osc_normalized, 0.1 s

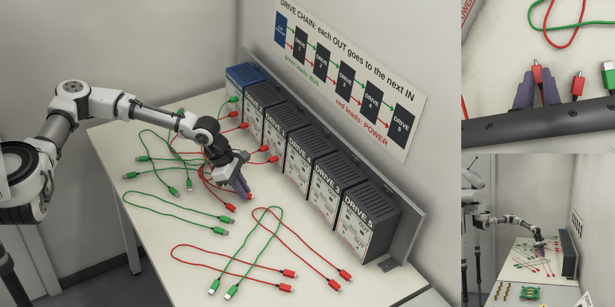R 793 22 25, 36 -37 -86, -72 -70 0, 14. Base. Camera 337 -820 1053, 32 66 -68, 90 -43 1

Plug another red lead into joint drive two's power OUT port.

[0.013, 0.042, 0.077, 0.000, -0.001, 0.049, 1.00, 0.000, 0.000, 0.000]
